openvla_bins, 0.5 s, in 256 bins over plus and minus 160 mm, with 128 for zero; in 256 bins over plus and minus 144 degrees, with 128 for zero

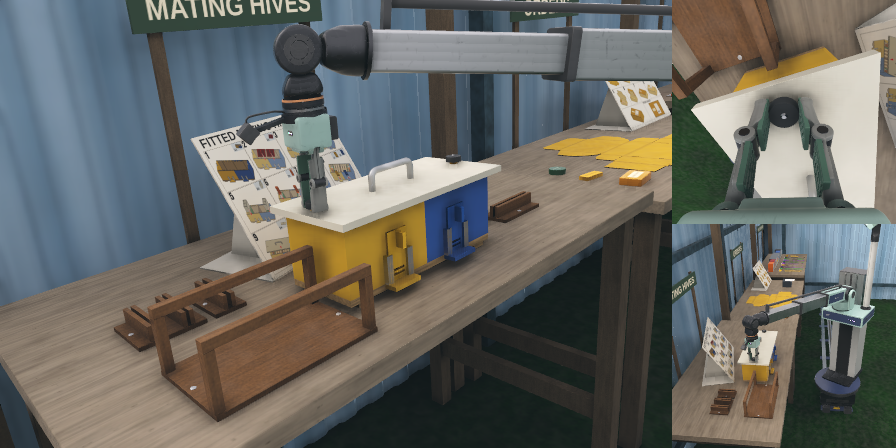R -35 -39 881, 10 95 31, -44 -24 87, 27. Camera 408, -10 -95 -31

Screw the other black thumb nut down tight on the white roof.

128 128 128 123 78 112 98
